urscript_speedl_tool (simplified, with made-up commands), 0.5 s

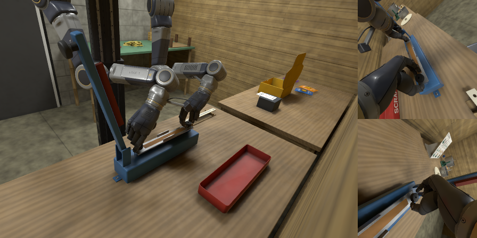R -91 420 536, -30 95 7, -26 -1 -97, 20, tips 15 22 124, 15 72 125, 6 43 74, -10 40 66, -21 39 60. L 85 419 715, 0 100 0, 71 0 71, 34, tips 15 -22 124, 23 -71 125, 6 -71 125, -10 -40 66, -21 -39 59. Base. Camera 1325, 5 50 87, 99 -10 0

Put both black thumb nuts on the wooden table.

right: speedl(in_tool([0.001, 0.000, 0.000, 0.00, 0.00, 0.00]), a=5)
right: rq_move(202)
right: set_thumb([0.000, 0.000, 0.000])
right: set_index([0.000, 0.000, 0.000])
right: set_middle([0.000, 0.000, 0.000])
right: set_ring([0.000, 0.000, 0.000])
right: set_little([0.000, 0.000, 0.000])
left: speedl(in_tool([-0.003, -0.002, 0.004, 0.00, 0.00, 0.00]), a=5)
left: rq_move(164)
left: set_thumb([0.000, 0.000, 0.000])
left: set_index([0.000, 0.000, 0.000])
left: set_middle([0.000, 0.000, 0.000])
left: set_ring([0.000, 0.000, 0.000])
left: set_little([0.000, 0.000, 0.000])
set_base([0.000, 0.000, 0.000])
